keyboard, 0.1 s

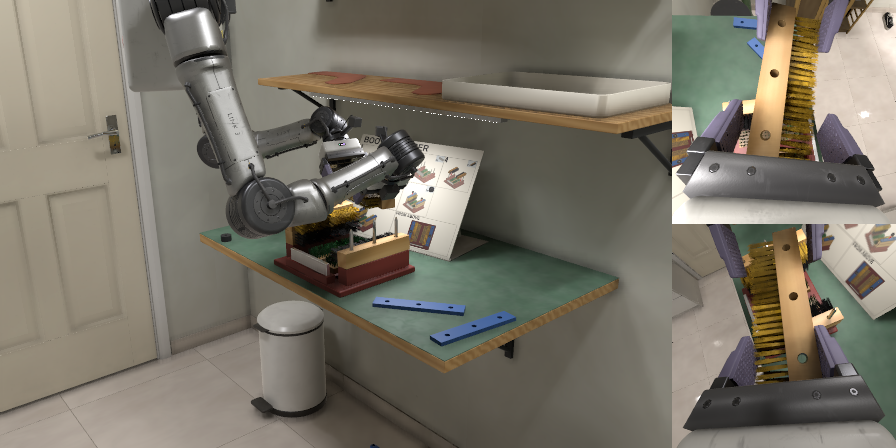R 70 398 1434, -29 64 71, 92 -1 39, 69. L 25 397 1544, 30 65 -70, -92 1 -38, 92. Base. Camera 638, -1 31 95, 100 3 0

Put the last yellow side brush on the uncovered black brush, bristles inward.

R> x12 L> r2 w1
